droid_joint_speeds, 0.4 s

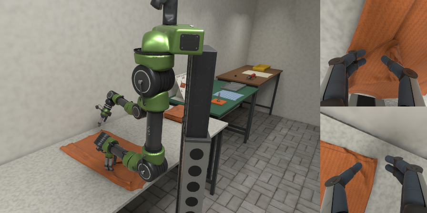R joints 46 17 79 36 -94 47, 520 -569 892, 38 -28 -88, -21 -96 21, 53, tips 0 -36 146, 12 34 147, -12 34 147. L joints -39 -6 100 41 -73 113, 325 -86 849, -2 -9 -100, -20 -98 10, 35, tips 0 26 146, 12 -26 147, -12 -24 147. Torso joints 715. Base. Camera 36 1041 1670, 2 -93 -36, -100 -4 3

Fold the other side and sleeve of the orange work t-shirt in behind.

[0.04, -0.03, 0.07, 0.01, -0.05, 0.07, 0.58, 0.000, 0.000, 0.000, 0.000, 0.000, 0.000, 0.000, 0.000, 0.000, 0.00, 0.01, -0.08, 0.01, 0.05, -0.05, 0.84, 0.000, -0.015, 0.000, 0.000, 0.015, 0.000, 0.000, 0.013, 0.000, 0.000, 0.000, 0.000, 0.000]
